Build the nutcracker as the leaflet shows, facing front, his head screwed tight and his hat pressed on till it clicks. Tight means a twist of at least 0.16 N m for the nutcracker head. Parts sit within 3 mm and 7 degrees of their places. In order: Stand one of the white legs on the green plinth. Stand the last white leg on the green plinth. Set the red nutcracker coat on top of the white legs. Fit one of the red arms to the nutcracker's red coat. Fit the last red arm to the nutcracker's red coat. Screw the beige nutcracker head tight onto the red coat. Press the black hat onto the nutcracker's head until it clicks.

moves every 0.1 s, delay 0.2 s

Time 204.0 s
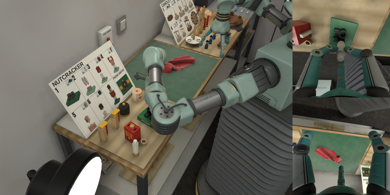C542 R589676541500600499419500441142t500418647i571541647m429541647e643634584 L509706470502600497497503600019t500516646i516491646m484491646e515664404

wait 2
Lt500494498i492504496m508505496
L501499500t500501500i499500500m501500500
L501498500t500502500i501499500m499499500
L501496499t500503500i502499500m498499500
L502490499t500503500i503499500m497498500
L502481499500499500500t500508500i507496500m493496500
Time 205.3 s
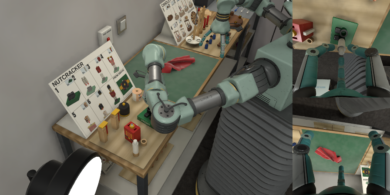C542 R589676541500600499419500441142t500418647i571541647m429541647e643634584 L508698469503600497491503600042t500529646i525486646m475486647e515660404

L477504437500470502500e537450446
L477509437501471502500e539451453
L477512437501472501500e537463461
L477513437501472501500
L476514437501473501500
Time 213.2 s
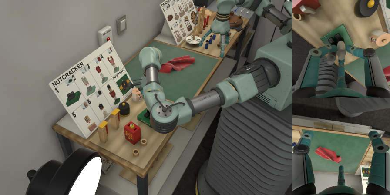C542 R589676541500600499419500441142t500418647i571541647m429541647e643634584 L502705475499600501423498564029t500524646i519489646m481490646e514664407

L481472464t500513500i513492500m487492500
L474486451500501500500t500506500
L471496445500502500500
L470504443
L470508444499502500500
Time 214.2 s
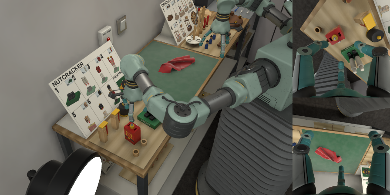C542 R589676541500600499419500441142t500418647i571541647m429541647e643634584 L484699444500600500426500567075t500546646i539477646m461477647e525647386

hold
hold
hold
hold
L502515499t500496500i496502500m504502500
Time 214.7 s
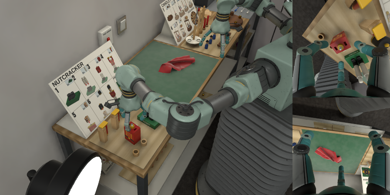C542 R589676541500600499419500441142t500418647i571541647m429541647e643634584 L482704441500600500426500568075t500546646i539477646m461477647e526647385

L502530499t500495500m504503500
L502538499t500495500i496502500m504503500
L502534500t500495500i496503500m504503500
L502522500500500500500t500495500i496503500m505502500
Lt500495500i496503500m505502500
Lt500495500i496502500m505502500
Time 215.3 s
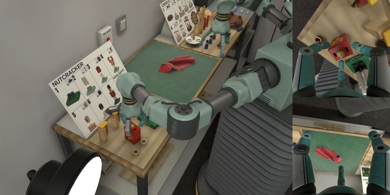C542 R589676541500600499419500441142t500418647i571541647m429541647e643634584 L482715441500600500426500568063t500539647i534480647m466481647e526648386

Lt500495500i496502500m504503500
Lt500495500i496502500m504503500
Lt500501500i496502500m505503500
Lt500499500i499500500m501501500
Lt500492498i492505497m509505497
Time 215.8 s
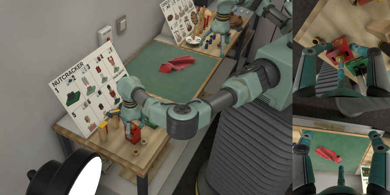C542 R589676541500600499419500441142t500418647i571541647m429541647e643634584 L482717441500600500426500568051t500534647i529484647m472484647e526648386

Lt500486496i484509494m517509493
Lt500483494i479512491m522512490
Li480509492m522513490
L502491500
L502482500i480507492
L503466502m521513491
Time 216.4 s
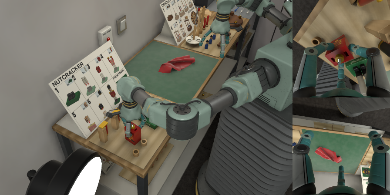C542 R589676541500600499419500441142t500418647i571541647m429541647e643634584 L482717441500600500426500568045t500530646i527487646m472484647e526648386

L505451504i480506493
L509440512500499500500
L515436521
L523440532
L529447541500498500500
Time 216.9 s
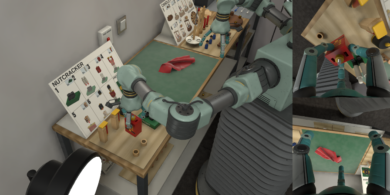C542 R589676541500600500419500441142t500418647i571541647m429541647e643634584 L484700444500600500426500567045t500529646i526486646m472485647e525647386

Re499499499 L534455547e472525542
Re499499499 L536461552e470520549
L538468553500499499500i480506492m522511490e472509551
Re499499499 L538475553500499499500e476498549
L531488542e483496538
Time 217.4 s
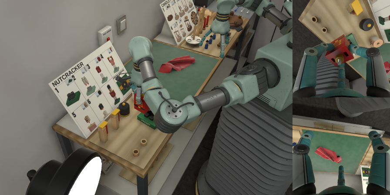C542 R589676541501600499419500441142t500418647i571541647m429541647e643634584 L496682461500600500425500566045t500529646i526486646m471485647e516654401

L522502529499499500500e490500524
L512508514
L506506506500499500500
L503502501
Lt500487495i480506492m523511490
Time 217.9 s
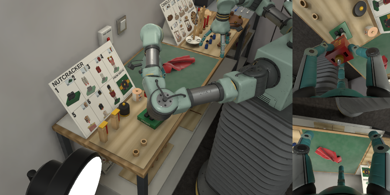C542 R589676541501600499419500441142t500418647i571541647m429541647e643633584 L504682473500600499424500565045t500529646i525485646m471484647e512654411

hold
hold
L501501500500503499500
L500504500500505498500
L500508500500505497500
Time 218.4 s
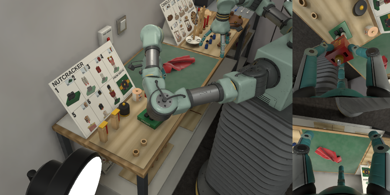C542 R589676541500600499419500441142t500418647i571541647m429541647e643633584 L505682473500600499424500565045t500528645i525484646m471484647e512654411

L500510500e500502498
L501511500t499488496i480506493m524510490e501502496
L502510500e501500496
L503510500e501501497
L502509500
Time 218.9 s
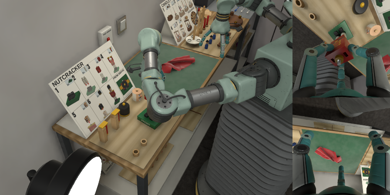C542 R589676541500600499419500441142t500418647i571541647m429541647e643633584 L504687473503600499427503569045t500528646i526484646m471483647e512655410

hold
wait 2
L502499500
hold
hold
Lt500495498i489503497m513506496
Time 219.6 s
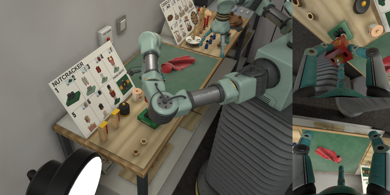C542 R589676541500600499419500441142t500418647i571541647m429541647e643633584 L504689473503600499427502569045t500528646i526484646m471483647e513655409

Lt500499500i499500500m501500500
L501497499t500501500i501499500m499499500
L501496499t500503500i502499500m498499500
L502489499t500504500i503498500m498499500
Re500500500 L502481500t500509500i507496500m494497499e498490504
L502468500500503501500t500509500i508496500m494496499e498482507
L499459498500508501500t500507501m496498500e499475506
L490464490501522501500m499499500e503473498
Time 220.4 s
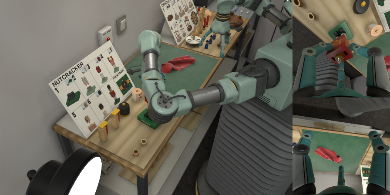C542 R589676541500600499419500441142t500418647i571541647m429541647e643633584 L504686473503600499427502569059t500536646i532481646m466480647e512653409

L480478481501535501500t500502500e507478488
L469500471501544500500t500501500e510490479
L460518467501547501500
L454530470501547501500
L450537477501547501500
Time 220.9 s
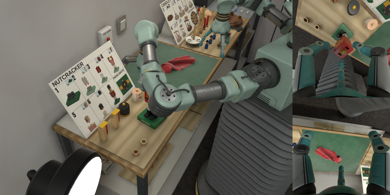C542 R590676541500600499419500441142t500418647i571541647m429541647e643633584 L497677468502600500457501590068t500542646i536479646m463478647e515646404

L448538488500546501500
L447537498500545502500
L450536505500543502500
L456533507501539502500
L468528506501531502500
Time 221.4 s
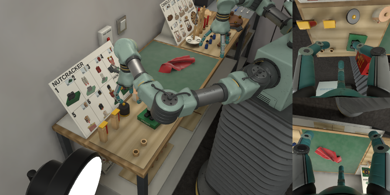C542 R589676541500600499419500441142t500418647i571541647m429541647e643633584 L477692462501600499518500598068t500542647i536479646m463478647e514648406

L479522504501523502500
L490513503
L497506501500507501500
hold
hold
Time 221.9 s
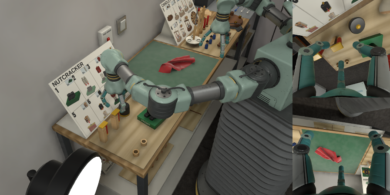C542 R589676541500600499419500441142t500418647i571541647m429541647e643633584 L465702464500600500551500586068t500542647i536479646m463478647e512650410

hold
hold
L501503500t500492500i493504500m507504500
L501509500t500488500i490506500m510506500
L501514500500499500500t500488500i490506500m510506500
L501515500t500488500i490506500m510506500
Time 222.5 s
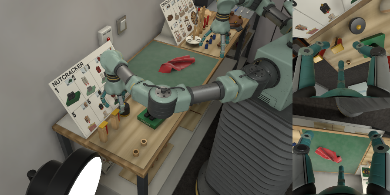C542 R589676541500600499419500441142t500418647i571541647m429541647e643633584 L465703464500600500553500585060t500537647i533481646m466480647e512650411

L502513500t500488500i490506500m510506500
L502510500t500488500i490506500m510506500
Lt500489500i490506500m511506500
Lt500495500i494504500m507504500
Lt500499500i497501499m503501499
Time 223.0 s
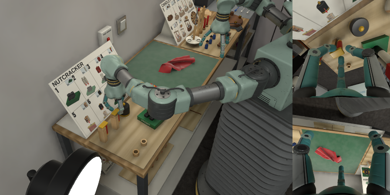C542 R589676541500600499419500441142t500418647i571541647m429541647e643633584 L465709464500600500552500585024t500518647i518490647m481489647e512652411

Lt500498498i493503496m507503496
Lt500494497i488505494m511505494
Lt500492495i486507492m514507492
Lt500493497i486506493
Lt500494497m514506493
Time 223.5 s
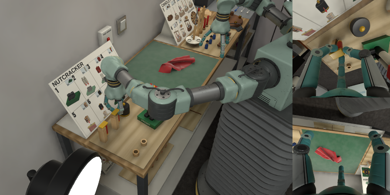C542 R589676541500600499419500441142t500418647i571541647m429541647e643633584 L465709464500600500552500585018t500512645i518492647m482492647e512652410

hold
Lm514505494
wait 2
L501491500
L502483500500501500500
L504476502500504500500
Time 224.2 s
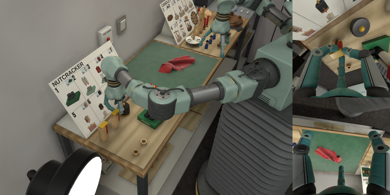C542 R589676541500600499419500441142t500418647i571541647m429541647e643633584 L465709464500600500552500585017t500512645i517493646m482492647e512652410

L509472502500510500500
L521470496500521500500i486504493m515504493
L534469486500533500500
L545470473500542500500
L552470464500547500500
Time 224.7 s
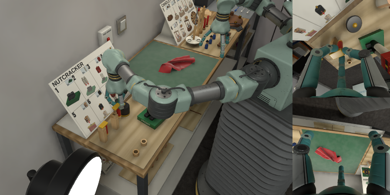C542 R589676541501600499419500441142t500418647i571541647m429541647e643633584 L470699463500600500566500575017t500511645i517493646m483492646e513649408

L556470461500550500500
L556471464500549499500
L545477475500539499500
L530484487500526499500
L518490495500515499500t500496498i485503494
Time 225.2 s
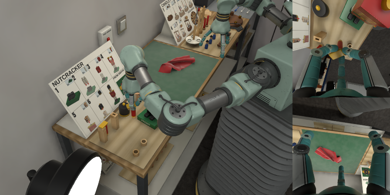C542 R590676541500600500419500441142t500418647i571541647m429541647e643633584 L489688449499600501598501521017t500511645i517492646m483492646e522652391

L511493499499509499500
L510494500499507499500
L510494500500507500500
L511494500500507500500m515504494
L510494500500507500500
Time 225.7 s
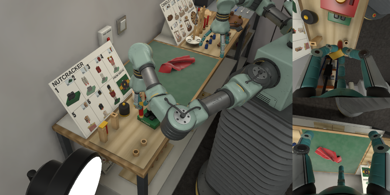C542 R589676541501600499419500441142t500418647i571541647m429541647e643633584 L495686448500600500600500504017t500511645i517492646m483492646e523652389

L510494501500507500500
L510494501500507500500m515504493
L510494501500508500500
L510494500500508500500
L510494500500507500500
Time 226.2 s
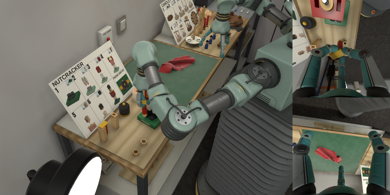C542 R589676541500600499419500441142t500418647i571541647m429541647e643633584 L498684449500600501600500494017t500511645i517492646m483492647e523652389

L510494500500507500500
L510493501500507500500
L511493502500508500500
Re499500498 L512493503500509500500e501489500
L512493505500509500500e501488501
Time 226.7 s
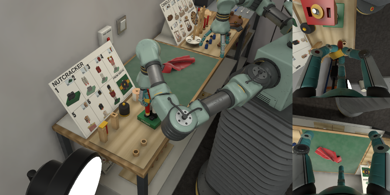C542 R589676541500600499419500441142t500418647i571541647m429541647e643633584 L501682449500600501599500484017t500511645i517492646m483492647e524652388

Re499499499 L513492506500510500500e500486501
Re498503499 L514492508500510500500e500486503
L513492507500510500500e500488503
L513492507500510500500t500497498m516503493e499490504
L514491507500511500500e499488504
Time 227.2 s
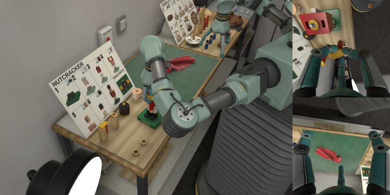C542 R589676541500600499419500441142t500418647i571541647m429541647e643634584 L506680451500600500596500472017t500511645i517492646m483492647e524647388

L513492507501510500500e499489504
L513492507501510500500t500497499i484503493e500487503
L514493509501511500500e499488504
L515493512500514500500e499482505
L516492516500517500500e499475508
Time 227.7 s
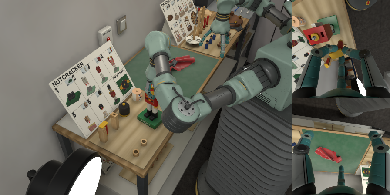C542 R589676541500600500419500441142t500418647i571541647m429541647e643634584 L510678454500600501591500459017t500511645i517492646m483491647e524642389

L517492520500519500500e500467510
L516493522501519500500e501465512
L508498522501515500500e499470514
L500503520501510500500e497478515
L497504514e496488512
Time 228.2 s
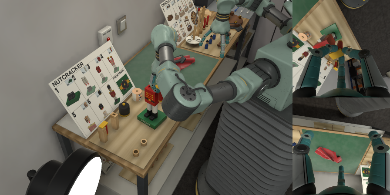C542 R589676541500600499419500441142t500418647i571541647m429541647e643634584 L516675461500600500579500439017t500511645i517492646m483491647e524630392

L497503507
L500500502501501500500
hold
hold
Lt500498499i484502493
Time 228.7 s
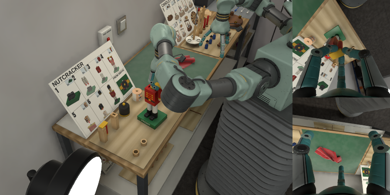C542 R589676541500600499419500441142t500418647i571541647m429541647e643634584 L514677465501600501576500435017t500511645i517492646m483491647e524628395

hold
L501499500
L501502500500498502500
L502505500500497503500
L502508500500497503500
L503509499
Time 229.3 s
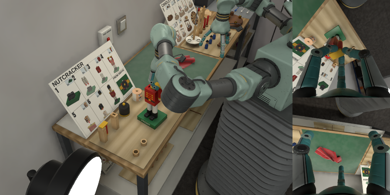C542 R589676541500600499419500441142t500418647i571541647m429541647e643634584 L514677465500600501577501436017t500511645i517492646m483491647e523628395

L502510499
L502511499
L501511499
L502510499
hold
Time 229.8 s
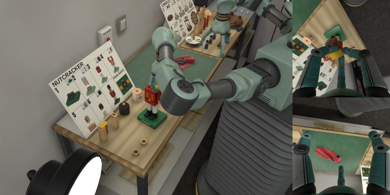C542 R589676541500600499419500441142t500418647i571541647m429541647e643634584 L515682465498600501578502437017t500511645i517492646m483491647e523631395

L502502500
hold
hold
hold
L502499499t500499499i489503495m511503495
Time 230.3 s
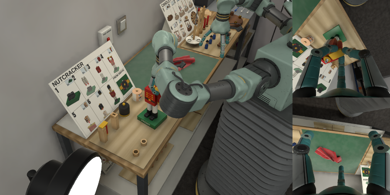C542 R589676541500600499419500441142t500418647i571541647m429541647e643634584 L515684465498600501578502437017t500512645i517492646m483491647e522632395

L502499498t500499500i496501499m503501499
L503499498t500501500i501499500m499499500
L503499498t500502500i502498500m498499500
L503498498t500504500i503498500m498498500
L503495498t500506500i503498500m497498500
L503488498t500513501i507495500m493495500
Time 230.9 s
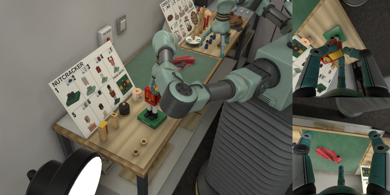C542 R589676541500600499419500441142t500418647i571541647m429541647e643634584 L515684465498600501578502437023t500514645i520490647m480490647e522633394

L502480498500497500500t500512501i504496500m495496500
L497470497501487500500t500508501e504484502
L489465495501474500500e505482502
L474473490501462499500t500502501e503491500
L458488485500454499500
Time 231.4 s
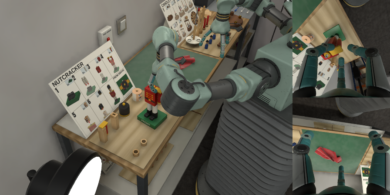C542 R589676541500600499419500441142t500418647i571541647m429541647e643634584 L514677464498600502584503446041t500528646i525486647m475486647e524629394

L447507480500453499500
L440520478500454499500e493519501
L439528477500457500500
L439531477500458500500
L440532478500459500500
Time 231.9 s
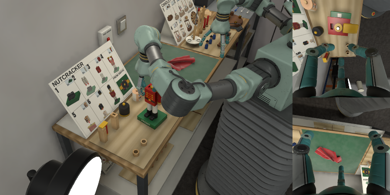C542 R589676541500600499419500441142t500418647i571541647m429541647e643634584 L494678458499600501600500504042t500529647i525486647m474486647e523633394

L440531478500459500500
L439531478500459500500
L439531477499459501500
L443531479499460501500
L449530481499463501500
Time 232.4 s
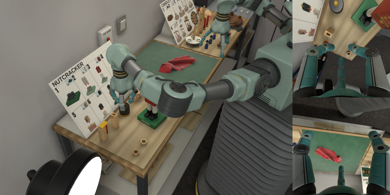C542 R589676541500600500419500441142t500418647i571541647m429541647e643634584 L470691450501600501582499557042t500529647i525486647m474486647e519635399

L462527486500470501500
L474522491500478501500e489508522
L487513496500487501500
L496506498
hold
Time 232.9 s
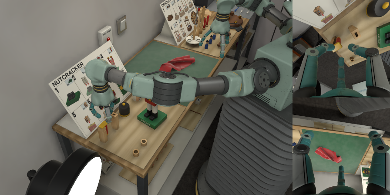C542 R589676541500600499419500441142t500418647i571541647m429541647e643634584 L454702445501600500554500584042t500529647i525486647m474486647e515635409

hold
hold
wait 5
L503505500501500501500
L504512500
L504518500
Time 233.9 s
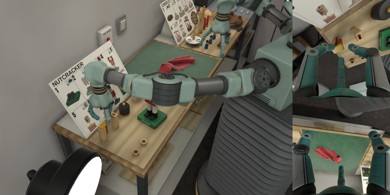C542 R589676541500600499419500441142t500418647i571541647m429541647e643634584 L453702445500600500552500585042t500529647i525486647m474486647e514636409

L503518499
L502513499500499500500
hold
hold
hold
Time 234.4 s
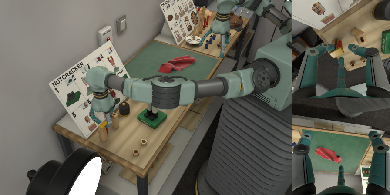C542 R589676541500600499419500441142t500418647i571541647m429541647e643634584 L454709445500600501552500585042t500529647i525486647m474486647e514639408

hold
Lt500491500i493504500m508504500
Lt500487500i490506500m511506500
Lt500487500i489506500m511506500
Lt500498499i497502499m504502499
L503498500t500499498i495502497m505503497
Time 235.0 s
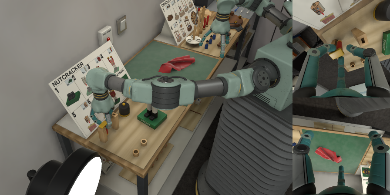C542 R589676541500600499419500441142t500418647i571541647m429541647e643634584 L454709445500600501552500586025t500519647i519490647m481489647e514639408

Lt500496497i491504494m510505494
Lt500493496i487506493m513506493
hold
hold
Lt500498499
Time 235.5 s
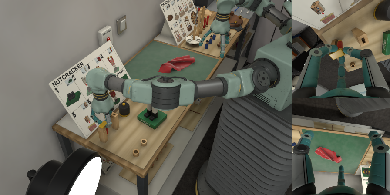C542 R589676541501600500419500441142t500418647i571541647m429541647e643634584 L454710445500600500552500586019t500513644i518492646m483492646e514639408

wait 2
L502490500
L502483499
L502474500500498500500
L504468501500494500500
L506458505500486500500
L510450510500476500500i488504495
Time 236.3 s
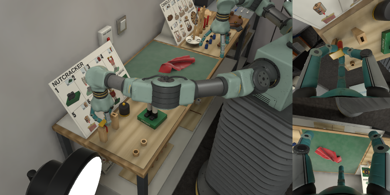C542 R589676541500600499419500441142t500418647i571541647m429541647e643634584 L454705445500600501551500586019t500513644i518492646m483492646e515637408

L518445520500467500500e504478505
L527447530500460500500
L536456540500457500500
L543467546500457499500
L548478551500459499500m512503495
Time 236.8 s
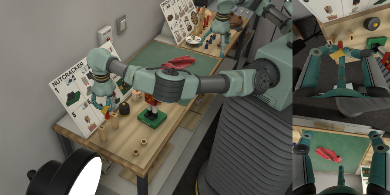C542 R589676541500600499419500441142t500418647i571541647m429541647e643634584 L459687451499600501516499599019t500514644i518492646m483492646e517628408

L551485553500460499500
L552488553500461499500i487503495e497491516
L553489551500461499500e496492518
L553490543500460499500
L553491533501461500500
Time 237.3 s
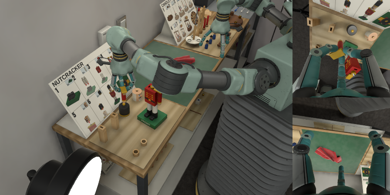C542 R589676541500600499419500441142t500418647i571541647m429541647e643634584 L478679471500600500462500593019t500514644i518492646m483492646e517623412

L545494518501468500500
L535496505501476500500
L521497498500486499500
L511498497
L505498498500497499500
